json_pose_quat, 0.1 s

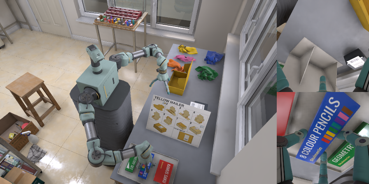R 502 -334 785, 0 0 -100, -100 0 0, 70, tips 0 -46 147, 34 22 146, -35 23 146. L 439 262 939, 10 -11 -99, 29 95 -8, 142, tips 0 102 133, 88 -51 134, -88 -51 134. Base. Camera 660 -761 2036, -27 61 -75, 93 37 -3
{"right": {"position": [0.502, -0.334, 0.785], "rotation": [0.001, -0.707, 0.707, 0.000], "gripper": 0.070, "thumb": [0.000, -0.046, 0.147], "index": [0.034, 0.022, 0.146], "middle": [-0.035, 0.023, 0.146]}, "left": {"position": [0.439, 0.262, 0.939], "rotation": [0.058, 0.144, 0.987, -0.047], "gripper": 0.142, "thumb": [0.000, 0.102, 0.133], "index": [0.088, -0.051, 0.134], "middle": [-0.088, -0.051, 0.134]}, "base": [0.000, 0.000, 0.000]}

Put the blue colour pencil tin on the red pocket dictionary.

{"right": {"position": [0.516, -0.334, 0.814], "gripper": 0.055, "thumb": [0.000, -0.031, 0.144], "index": [0.029, 0.011, 0.144], "middle": [-0.029, 0.012, 0.144]}, "left": {"position": [0.439, 0.262, 0.940]}}
